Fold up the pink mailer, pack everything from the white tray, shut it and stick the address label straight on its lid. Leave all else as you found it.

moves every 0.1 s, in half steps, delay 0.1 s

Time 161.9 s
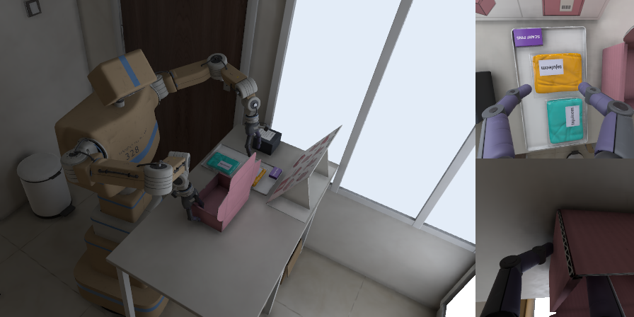C542 R491821509537592490545492589002t500493642i500511646e456729472 L548791590518596477450489414069t500543646i500458647e498717644

hold
Rt500524486i500460472 L496500499
Rt500512494i500478489 L502518501
Rt500499500i500500501 L509542505500502500500
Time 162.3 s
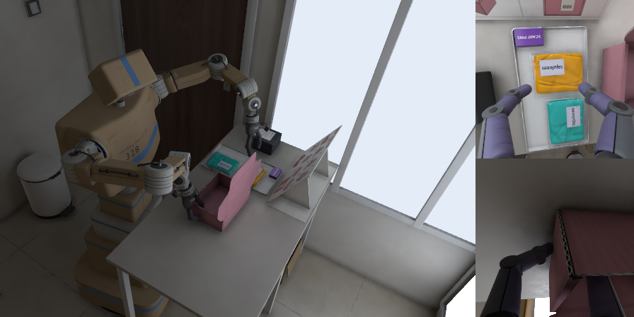C542 R491821509537592490545492589002t500493643i500511646e456729472 L548792590518596477450489414069t500543646i500458647e498718644

Rt500498500i500502500 L515570507500504500500
Rt500496500i500504500 L516584508
Rt500492501i500508499 L513580506500502500500
Rt500489502i500509500 L507562504
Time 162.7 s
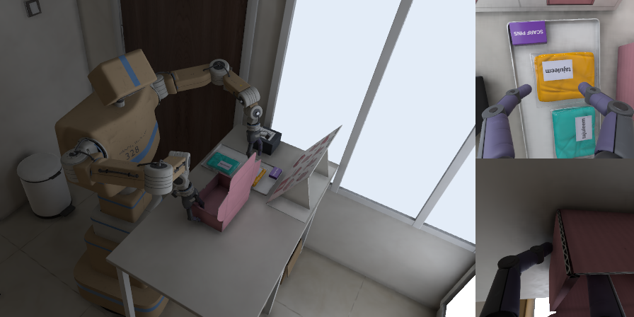C542 R491821509537593490545492589009t500489643i500514646e456729472 L552807592516596477448488415069t500543646i500458647e500727642

Rt500492502i500506500 L501548503
L498536499
L498526499
Rt500499501 L498516499
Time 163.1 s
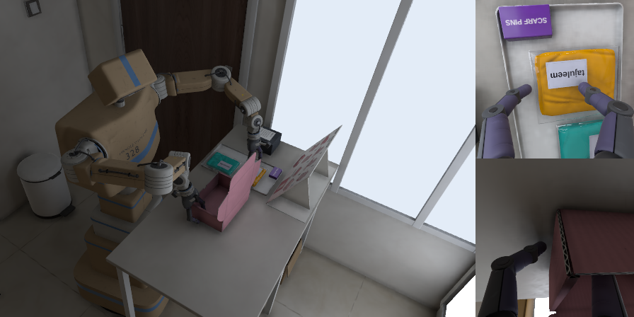C542 R491821509537592490545492589025t500480645i500521646e456729472 L553818592516596477448488415069t500543646i500458647e501732641

hold
L496502499
Lt500499500
hold
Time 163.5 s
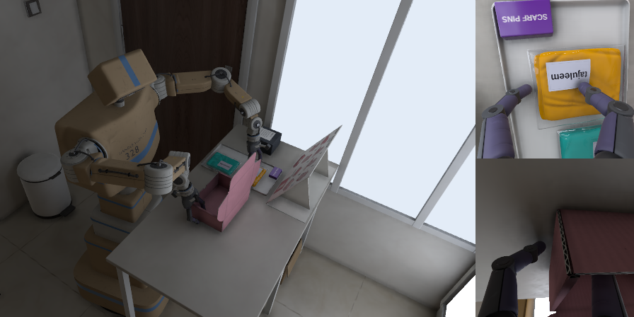C542 R491821509537592490545492589026t500479646i500521646e456729472 L553819592517596477448489415069t500543646i500458647e501732641

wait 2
R498484499 Lt500488500i500512500
R498468499
R499450497e492452504 Lt500488500i500512500
R499440497e488438504 Lt500488500i500512500
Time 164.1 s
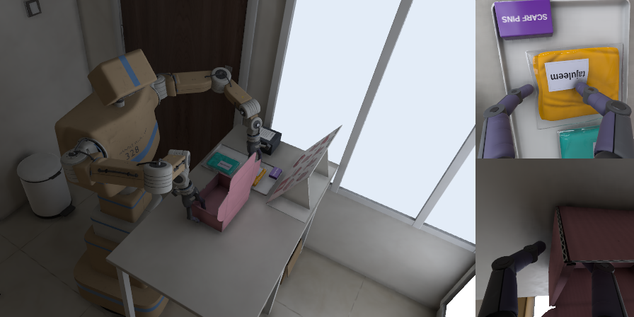C542 R491817509537592490545492589026t500479646i500521646e456724472 L553819592516596477448488415056t500536646i500464647e501732641

R499432497 Lt500501500i500512500
R499434497 L497502501i500513500
R501434496500498500500e480444497 Li500513499
R499440491501496498500e476442496 Li500514499
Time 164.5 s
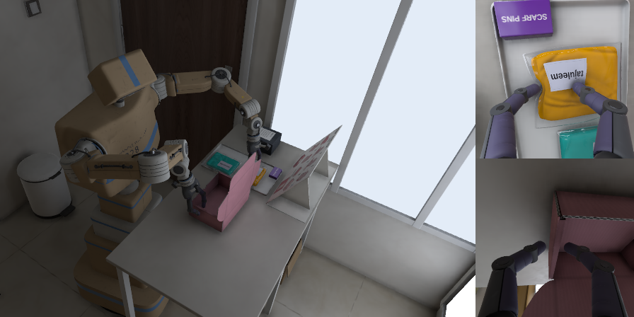C542 R492803509537592490544492589026t500479646i500521646e452711472 L553820592516596477448488415049t500538646i500472647e501732641

R492450485500488494500 L494502498t500499500i500514499
R487462475499480489500 Li500505499
R484472467499474485500 Lt500492499i500509497
R483476463497470482500 Lt500485498i500515494
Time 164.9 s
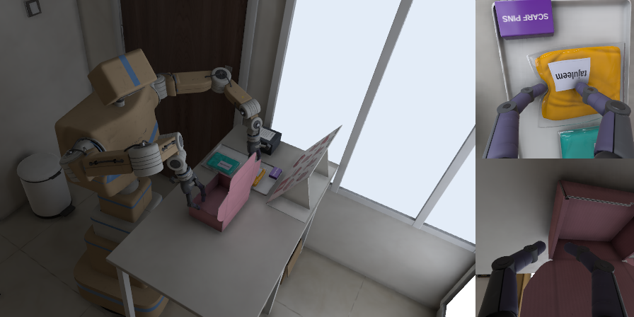C542 R491794505543590494534490594026t500479646i500521646e446704463 L553820592516596477448488415044t500540646i500479647e501732641

R482478465497470482500 L496502499t500482497i500521492
R482478465497470482500e461514422
R482478465497470482500 Lt500486497i500516494
R482478465499470483500 Lt500487497i500513495
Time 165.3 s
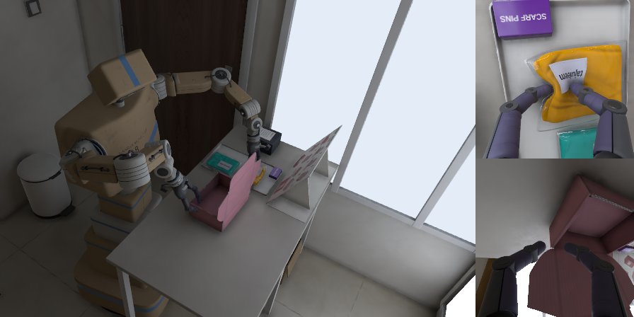C542 R488789498555583504510489599026t500479646i500521646e437706447 L553820592516596476448488416019t500528645i500492642e501733641

R482478465499470483500 Lt500490498i500510497
R482478465499468483500
R482478465497470482500 L496502501t500491498i500508497
R482478465497470482500 Lt500491498i500509497
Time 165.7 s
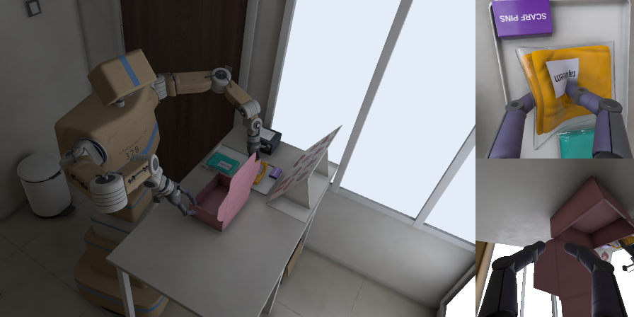C542 R485785490563576516487490599026t500479646i500521646e421713430 L553820592516596476448488416008t500522644i500497642e501733641

R482478465497468482500 L497502503
R484478465497468482500 Lt500492498i500510496
R484478465499470483500 Lt500491498
R486478466499470483500 Li500511496
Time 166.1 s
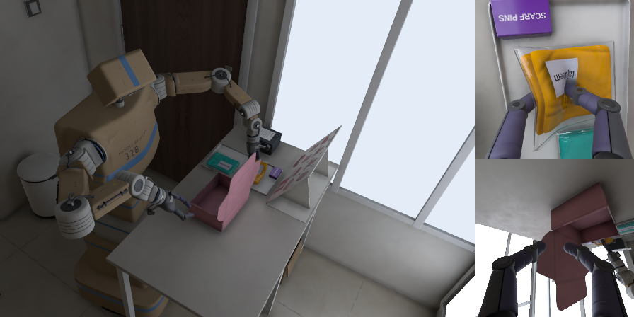C542 R481780483567568530464495593026t500479646i500521646e399725418 L553820592516596476448488416006t500521644i500498642e501733641

R488482473499474485500
R491486482497480489500 Li500511495
R494490492 Lt500490497i500512494
R498494499501498498500
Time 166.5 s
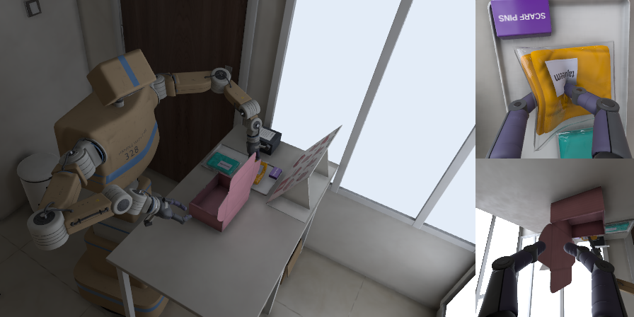C542 R479777478567562540449500586026t500479646i500521646e388730416 L553820592516596476448488415005t500520644i500498643e501733641

hold
hold
hold
hold
R497498501
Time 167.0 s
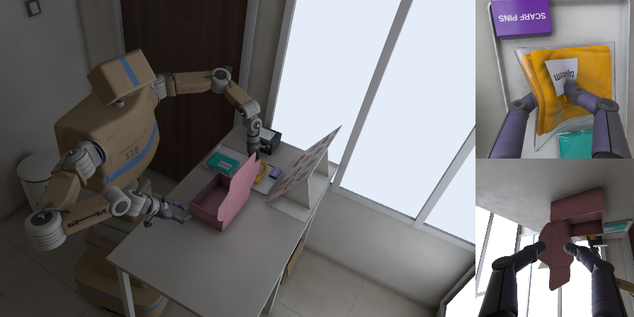C542 R479777478568561541449499586026t500479646i500521646e388730416 L553820592516596476448488416005t500519644i500498643e501733641

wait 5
R501498504
R502496507
R501496504
hold
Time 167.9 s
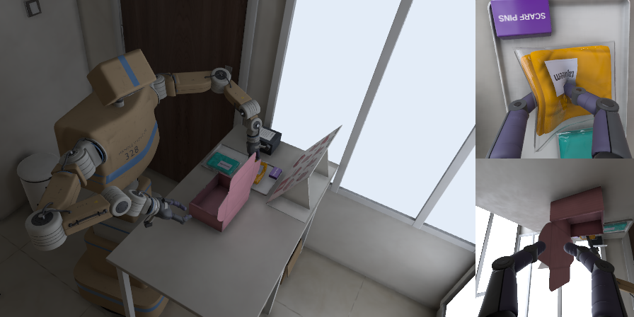C542 R480777478568561541449499586026t500479646i500521646e388730416 L553820592516596476448488416005t500519644i500498643e501733641

hold
hold
hold
L497492503
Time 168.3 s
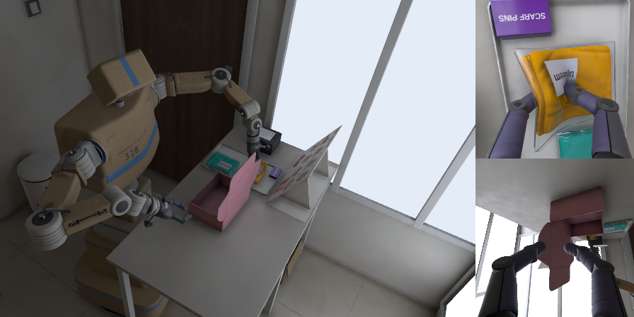C542 R480777478568561541449499586026t500479646i500521646e388730416 L553820592516596476448488416005t500519644i500498643e501733641

L497476503
L499454504
L499434502t500492498i500510495
L497414501t500496500i500505499
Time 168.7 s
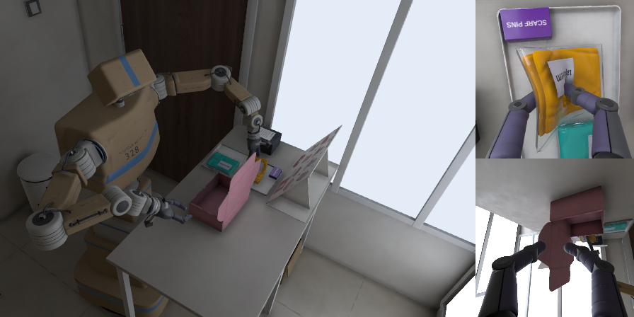C542 R480777478568562541449499586026t500479646i500521646e388730416 L553812592517596477448488415004t500519644i500498643e501728642

L496400499t500497500i500504499
R497498501 L496392499t500496499
L497392501t500493498i500509497
L497388501t500492497i500511495e485432476
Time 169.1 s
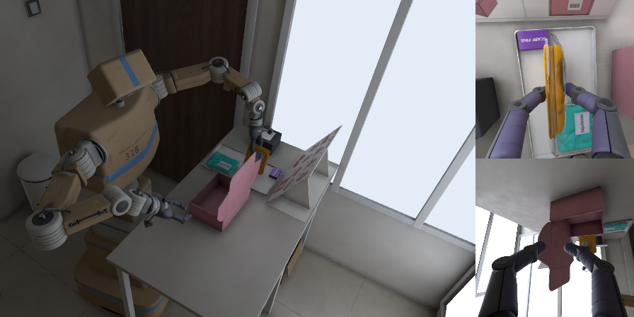C542 R480777478568561541449499586026t500479646i500521646e388730416 L553790592517596477448489415006t500520646i500497645e498717642

L498394499t500490497i500512494e480428470
L498412499t500489496i500514492e481438468
L497436501t500488496i500516492
L497466501
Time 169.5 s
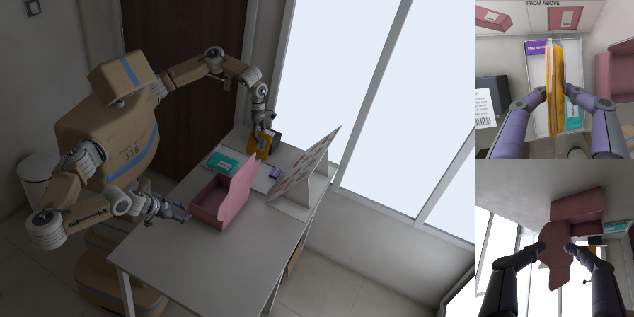C542 R480777478568561541449499586026t500479646i500521646e388730416 L553772592517596477448489415003t500518645i500498645e494704638

L497486501
Lt500489496i500516491
hold
Lt500491497i500514493
